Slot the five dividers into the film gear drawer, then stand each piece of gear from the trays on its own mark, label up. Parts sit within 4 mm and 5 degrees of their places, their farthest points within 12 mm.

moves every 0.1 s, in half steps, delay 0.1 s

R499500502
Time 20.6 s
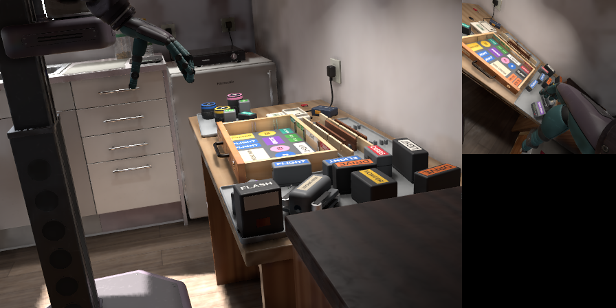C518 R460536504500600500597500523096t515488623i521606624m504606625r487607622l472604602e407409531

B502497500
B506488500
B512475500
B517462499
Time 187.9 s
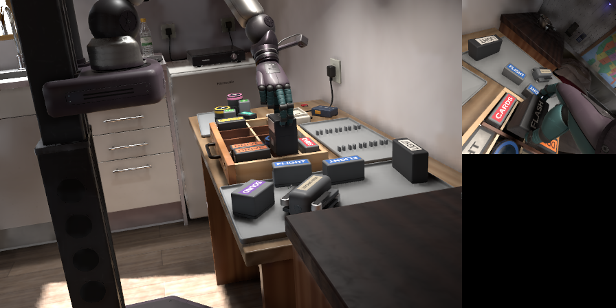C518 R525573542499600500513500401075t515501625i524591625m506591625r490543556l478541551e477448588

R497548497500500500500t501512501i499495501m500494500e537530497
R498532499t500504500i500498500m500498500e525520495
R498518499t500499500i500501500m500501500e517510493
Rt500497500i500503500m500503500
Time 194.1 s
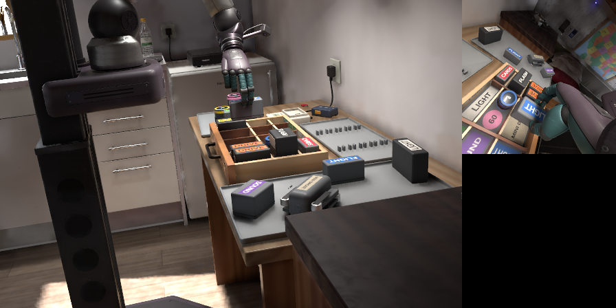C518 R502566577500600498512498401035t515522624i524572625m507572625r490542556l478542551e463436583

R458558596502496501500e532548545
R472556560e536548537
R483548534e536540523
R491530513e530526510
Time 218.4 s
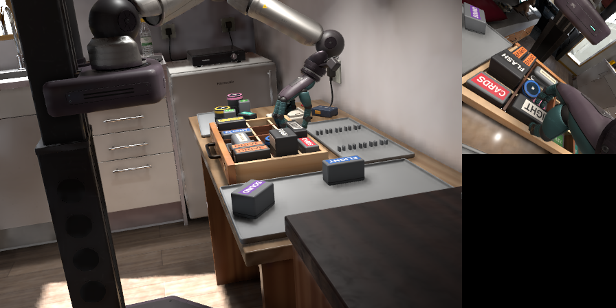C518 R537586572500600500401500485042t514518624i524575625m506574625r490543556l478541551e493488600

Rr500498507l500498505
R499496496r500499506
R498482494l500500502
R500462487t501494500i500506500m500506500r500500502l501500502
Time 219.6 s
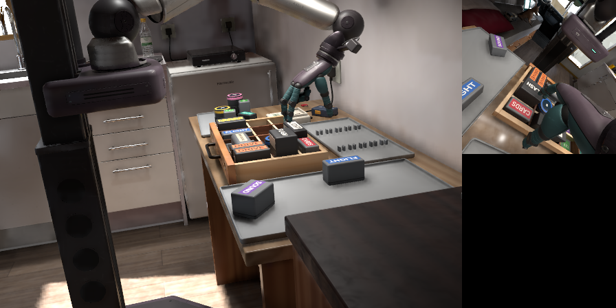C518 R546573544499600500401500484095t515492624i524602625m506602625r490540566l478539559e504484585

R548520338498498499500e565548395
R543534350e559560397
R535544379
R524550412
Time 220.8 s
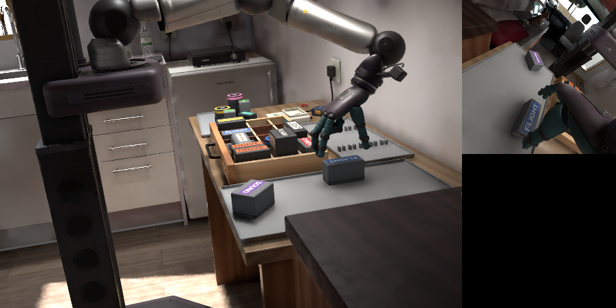C518 R556585511500600499401500483095t515492624i524602625m506602625r490540566l478539559e516498563

hold
hold
R498498501
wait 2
R499512502
R497524503
R497536503
R496536501t500505500i500494500m500496500
R498530501
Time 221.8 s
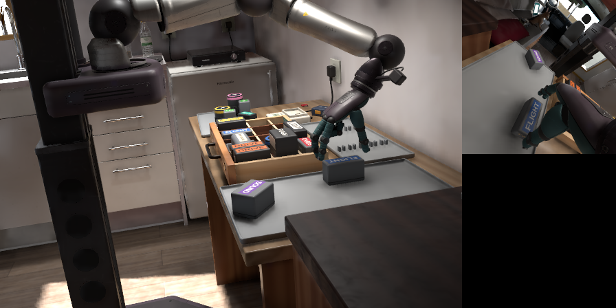C518 R556588511500600499401500483095t515492624i524602625m506602625r490540566l478539559e516499563

R498518501t500505500i500495500m500495500
R498510501i500498500m500495500
Rt500499500i500499500m500495500
Rt500504501i500498501m500499500
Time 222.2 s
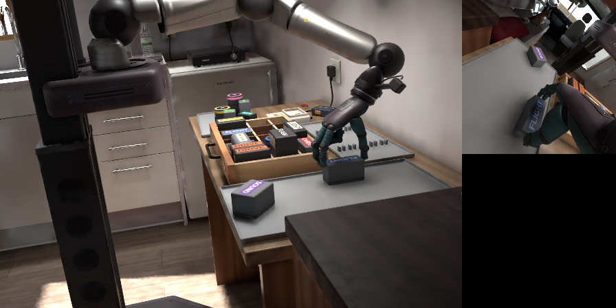C518 R556591511500600499401500483086t515496624i524597625m506597625r490540566l478539559e516501563

Rt500511501i500495501m500498500r500500499l501500499
Rt500518502i500492501m500495500r500500497l501500497
Rt500519501i499491501m500493500
R498498499m500492500r500500497
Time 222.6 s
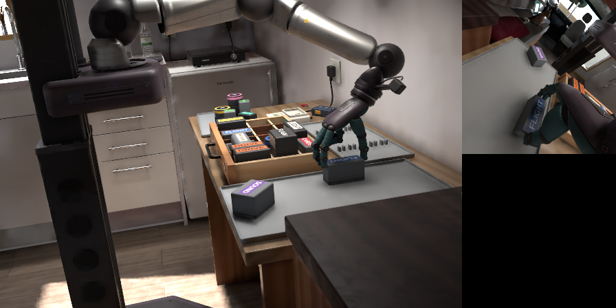C518 R556592511500600499401500483083t515498625i524596625m506596625r490540564l479539557e516502563

R498484501i499490501r500500497l501501498
R496464501500498500500l501501498
R492430509500492500500r500500497l500501498
R484400517500482500500
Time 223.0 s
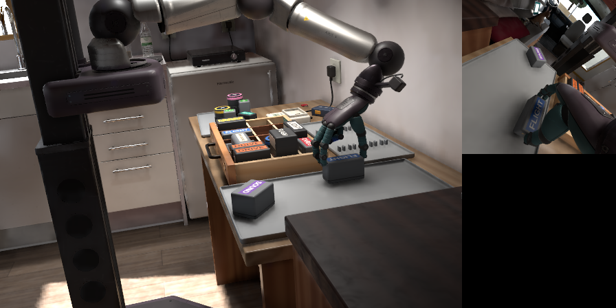C518 R556589512500600499401500483083t515498624i524596625m506596625r490540561l479540555e516501563

R472380540500460500500r500501497l500500498e456416590
R457378561500440500500
R445394581500420500500r500501497l500501498
R435418590498410501500
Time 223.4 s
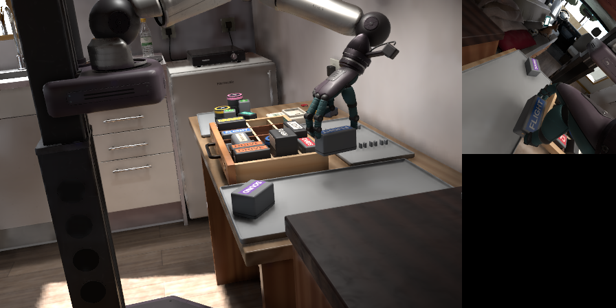C518 R552573518500600500407500463083t515498624i524596625m506596625r490541558l479540553e511489574

R432444593499404502500
R430462594499402502500r499501499l500501499
R430478596499402502500
R432486595498402501500
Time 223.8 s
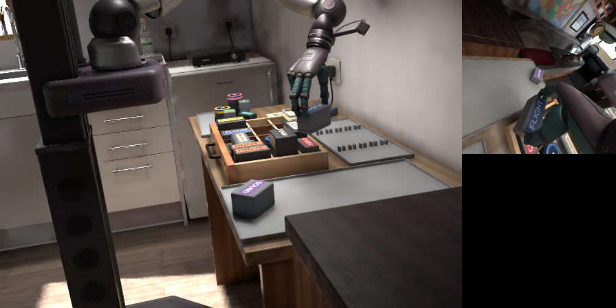C518 R541563534500600500442500419083t515498624i524596625m506596625r490542556l478542551e487472599

R432494595498402501500
R432498593500402500500
R432502593501402502500
R432502593501404502500
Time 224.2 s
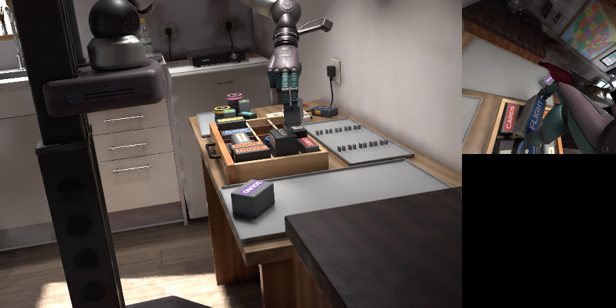C518 R531563549500600500490500400083t515498624i524596625m506596625r490542556l478542551e464462609

R432502595500404500500
R432502595500404500500
R432502595500402500500
R432502593500402500500
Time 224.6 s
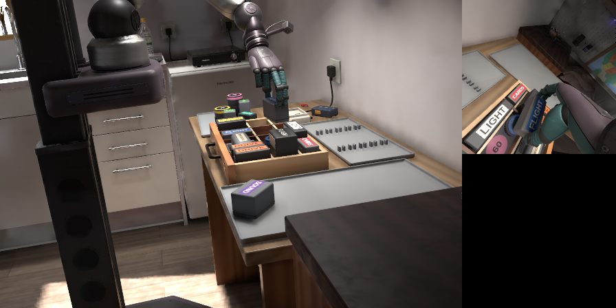C518 R521564564500600500540500409083t515498624i524596625m506596625r490542556l478542551e444454610

R432504593500402500500
R432504593500404500500
R432508595500404500500
R432510595502404499500
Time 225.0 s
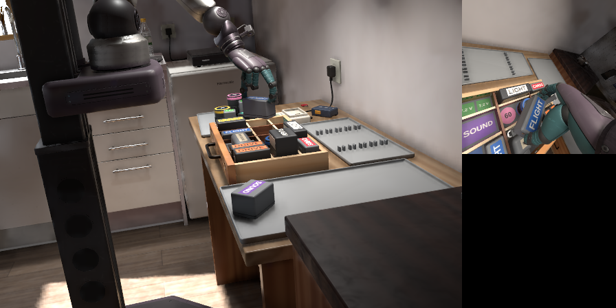C518 R511565578500600499581499441083t515498624i524596625m506596625r490542556l478542551e428448606

R432514593502402499500
R434520593502404501500
R438528585501410502500
R445536575501422502500
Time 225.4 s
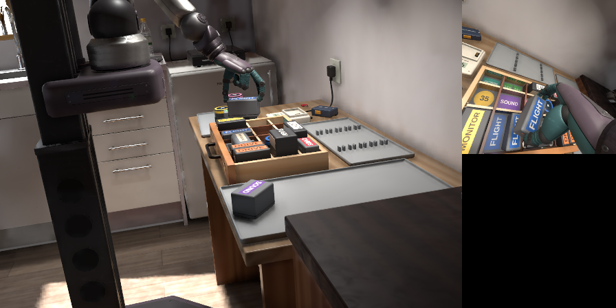C518 R501568593500600500599500488083t515498624i524596625m506596625r490542556l478542551e421446603

R460542554501442502500
R474542533502464499500
R487530514502482499500
R495516506
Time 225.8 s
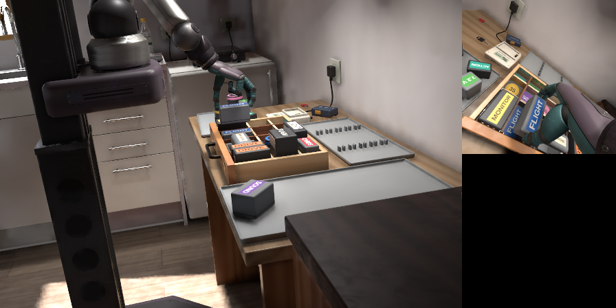C518 R496574600500600500599500513083t515498624i524596625m506596625r490542556l478542551e421450607

hold
hold
R499498498
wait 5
R501498496
Rt502517501i500491501m499492500r500501500
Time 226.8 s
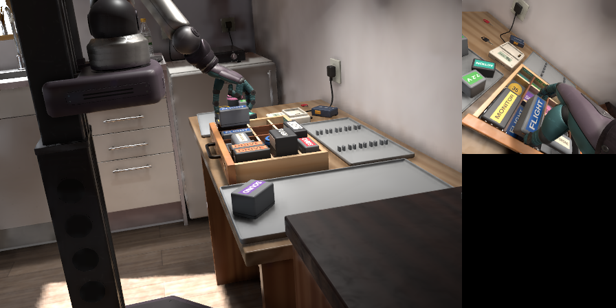C518 R495575600500600500599500514083t515498624i524596625m506596625r490542556l478542551e421451608

hold
hold
hold
R498510501
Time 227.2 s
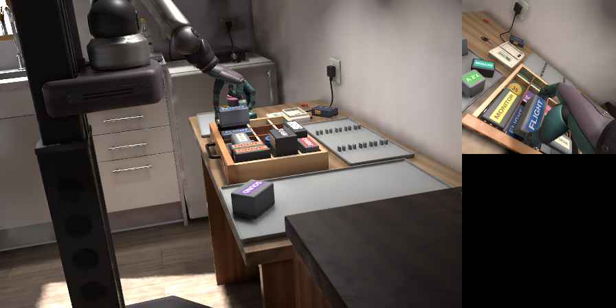C518 R495575600500600500599500514083t516498624i524596625m506596625r490543556l478542551e422451608

R497526503498500501500
R497546505t499517501
R499558502
R500560500499500504500
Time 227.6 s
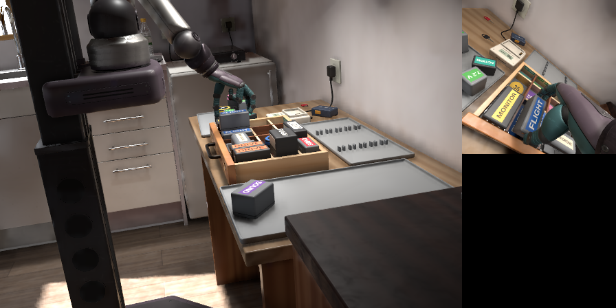C518 R495581601500600499599500514083t516498624i524596625m506596625r490543556l478542551e422457612

R502552499498500509500
R502538499
R502526499500500506500t500513501i500493501m500494500
R500516500499500504500t500504500i500498500m500498500
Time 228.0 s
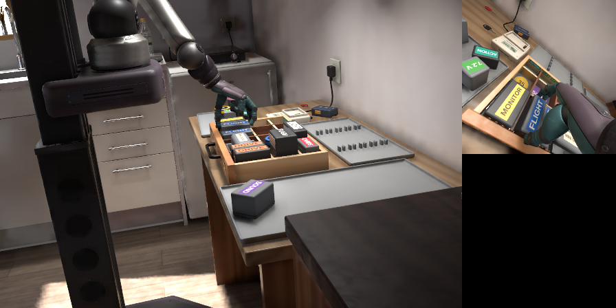C518 R495588601496600498599504514083t515498624i524596625m506596625r490543556l478542551e428462616

R499508498t500499500i500501500m500501500
R499504498t500497500i500503500m500503500
Rt500496500i500504500m500505500
Rm500504500
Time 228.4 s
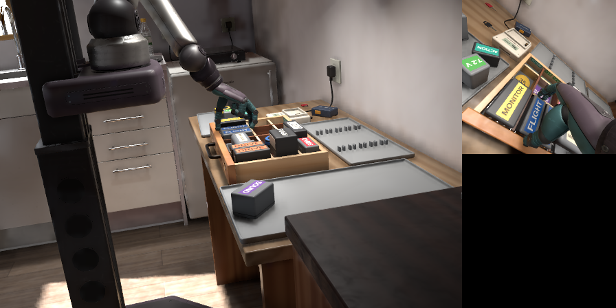C518 R495589601495600498599505514088t515495624i524598625m506598625r490543556l478542551e429462616

Ri500502500r500499502l500499501
Rr500500504l500500503
Rr500499504l500499504
R499496496r500497504l501497504
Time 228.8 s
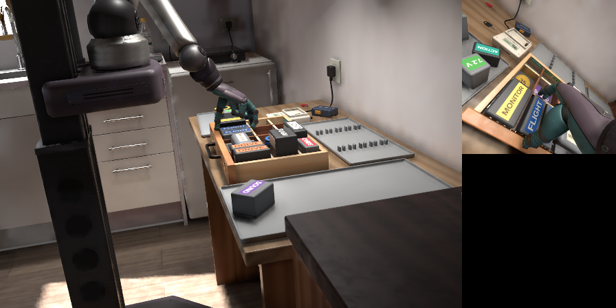C518 R495590601495600498599505514094t515492624i524601625m506601625r490542559l478541554e429462616

R500482494r500498504l501498505
R501466483502498499500t500502500i500499500r500499506l501499505e497470482
R503450453502492499500t500501500m500499500r500500502l501500502
R505444417502484499500i500499500r500500502l500500502
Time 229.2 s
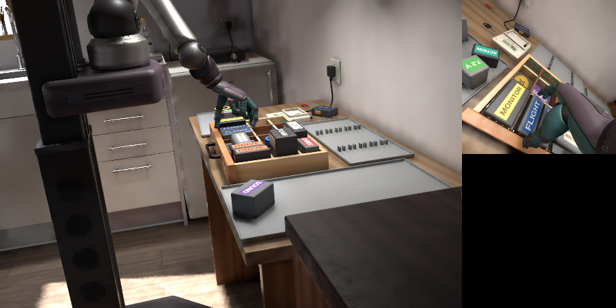C518 R496586599495600498599505515092t515494624i524600625m506601625r490540565l479539559e429459614

R508448379499476498500r500500501
R509460353499470498500e607492487
R509472339499468498500e643526495
R507482333502466499500e680556495
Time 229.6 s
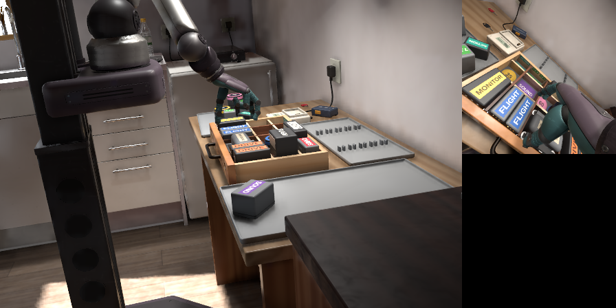C518 R498579579497600497596504529092t515493624i524600625m506600625r490540566l478539560e443456611

R506488329502466499500e712582477
R504492330502466499500e732598446
R503494328502466499500e738606411
R503494328504466499500e730606376
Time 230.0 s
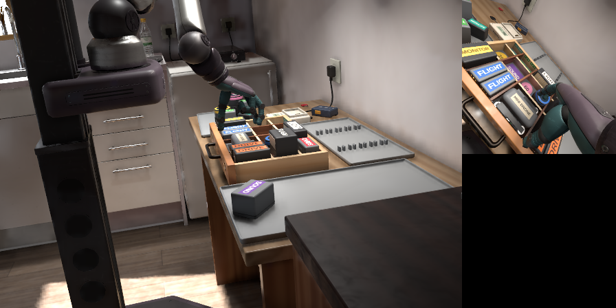C518 R499577554498600497589503546092t515493624i524600625m506600625r490540566l478539560e476469606

R503494328504466499500e706602345
R505494325504466499500e676594325
R503496326504466501500e642570310
R505496325502466501500e607538299
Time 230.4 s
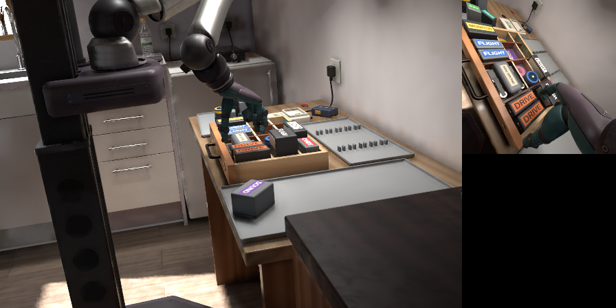C518 R501577528499600498579502562092t515493624i524600625m506600625r490540566l478539560e506484581

R505500325502466499500e577504287
R505502325502468499500e552498295
R504510330502468499500e531498303
R505518340502470499500e514502323
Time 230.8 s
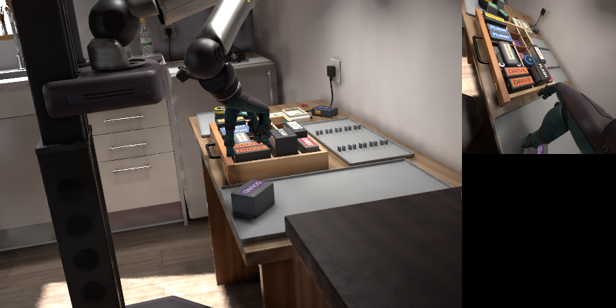C518 R502577505499600499568501573092t515493624i524600625m506600625r490540566l478539560e515485557

R503528370499474498500
R502534401499480498500
R501534439
R502530466
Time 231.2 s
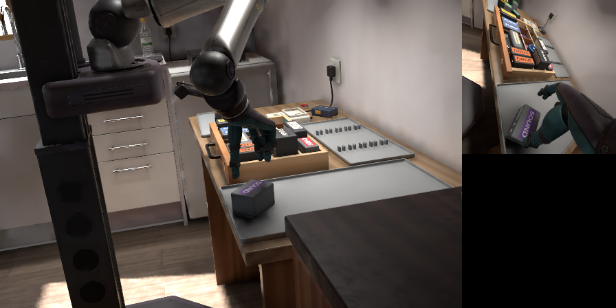C518 R503582484500600500557500582092t515493624i524600625m506600625r490540566l478539560e517488530

R500520485
hold
R498504499
hold
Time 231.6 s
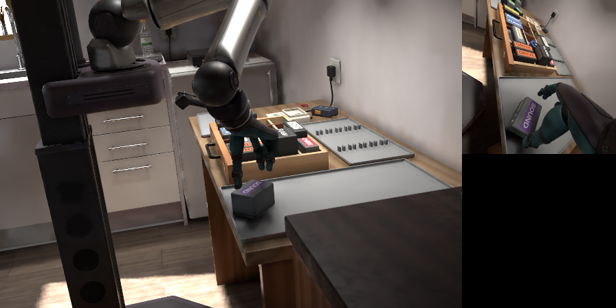C518 R503584482500600500556500583092t515493624i524600625m506600625r490540566l478539560e517490528

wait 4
R499498502
hold
hold
hold
R497514503
R495528506
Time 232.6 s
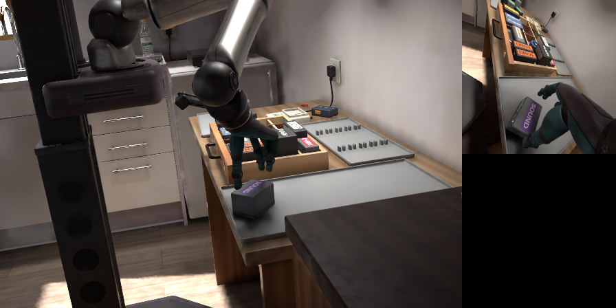C518 R503585482500600500556500583092t515493624i524600625m506600625r490540566l478539560e517490528

R495540506
R497542503t500506500i500495500m500495500
R496534501
R498522501t500506500i500495500m500495500
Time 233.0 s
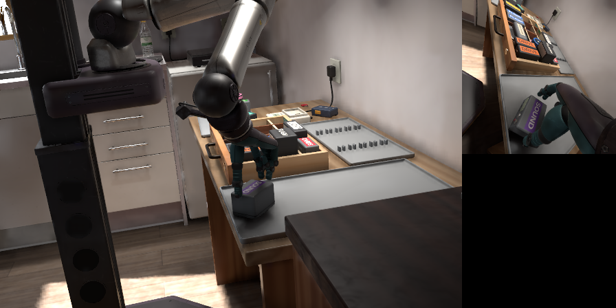C518 R503590483500600500556500583086t515496624i524597626m506598625r490540566l478539560e517493527

Rt500501500i500495500m500495500
Ri500495500m500495500
Ri500501500m500495500
Rt500507501i500499500m501500500l501500499
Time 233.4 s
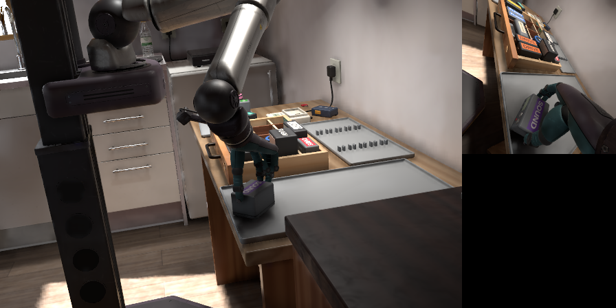C518 R503592483500600500556500583080t515497624i524593625m506592625r490540566l478539560e518494527

Rt500515501i500496501m500498500r500500498l501500498
Rt500521501i499492501m500495500r500500497l501500497
R499498502i499491501m500492500
R499486502r500500497l501500497
R499468504500498500500t501517500r500500497
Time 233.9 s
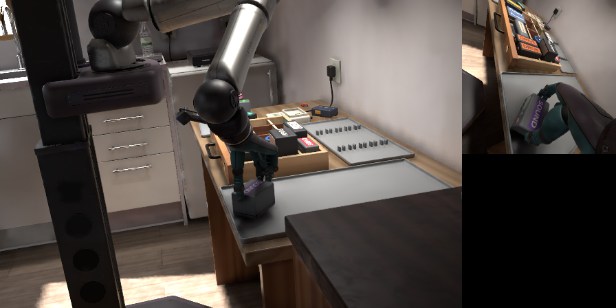C518 R503592483500600500556500583077t515501625i524593626m506594625r490540563l479539557e518494527

R499438511l501501498e497462526
R500410523500496500500r500500497l500500498e497448545
R504390549500492500500e490424572
R508386577500486500500m500491499r500501497l500500498e476390588
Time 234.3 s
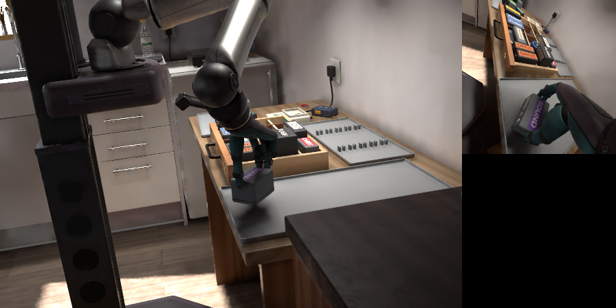C518 R503581486500600499555501584077t515501624i524593626m506594625r490540560l479539554e517487532

R511398609500480500500e464380611
R514418633500476500500e455392630
R515442650500472500500r500501498l500501499e451420646
R518462659500470500500e444440650
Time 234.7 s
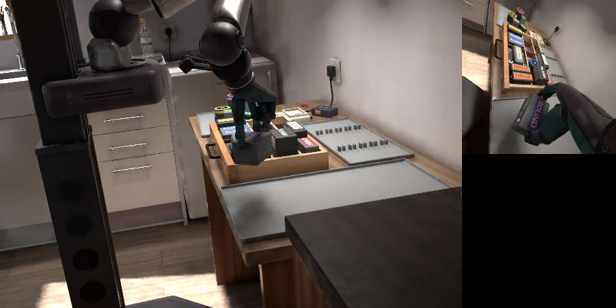C518 R505567504500600499545501589077t515501624i524593626m506593625r490541558l479540553e511471551

R517476662502470501500e437454648
R517486664502470501500r499501499l500501499e427460642
R517492664502470499500e419466635
R517494664500470500500e410466627
